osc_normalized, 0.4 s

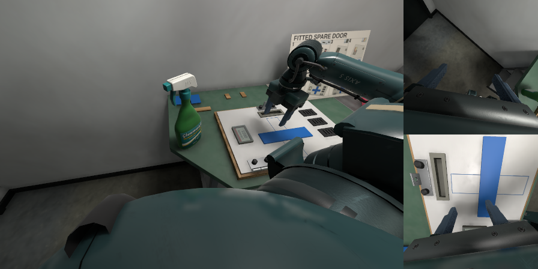R 279 -470 79, -2 -5 -100, -99 10 1, 66. L 396 302 309, 46 7 -88, 14 -99 -1, 105. Base. Head -31 49. Camera 96 -40 419, 56 -34 -76, -52 -86 0

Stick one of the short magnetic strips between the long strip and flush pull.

[0.480, 0.199, 0.064, -0.064, -0.001, 0.452, -0.20, 0.000, 0.000, 0.000, 0.000, 0.000, 0.000, -0.91, 0.000, 0.000, 0.000, 0.000, 0.000]
